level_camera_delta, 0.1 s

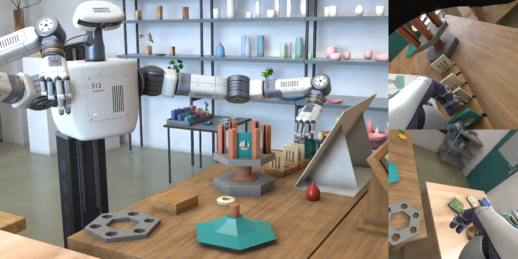R -356 228 1401, 0 100 0, 29 0 -96, 67, tips 15 6 124, 24 88 125, 7 88 126, -10 41 66, -21 39 59. L 399 456 1924, 0 100 1, 65 -1 76, 16, tips 16 -31 124, 24 -63 125, 7 -61 125, -10 -40 66, -22 -39 59. Base. Camera 547, 0 21 98, 100 2 0

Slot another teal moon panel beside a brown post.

R500500500500500500501t500500500i500500500m500500500r500500500l500500500 L500508500500500500494t499498500i500503500m500505500r500500500l500500500
